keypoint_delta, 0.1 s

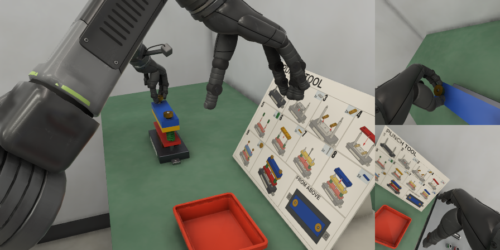R 77 155 445, 0 100 0, 96 0 26, 96, tips 15 -12 123, 21 106 124, 4 106 125, -13 107 122, -28 104 102. L -116 336 1006, 0 100 0, -37 0 -93, 24, tips 15 -26 124, 24 -65 126, 6 -66 126, -10 -40 66, -22 -39 59. Base. Camera 483, -3 40 92, 100 7 0

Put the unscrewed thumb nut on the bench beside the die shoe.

R500500500499500499499500499 L499494500510499513491499486t501497500i500502500m500503499r500500500l500500499 B500500500
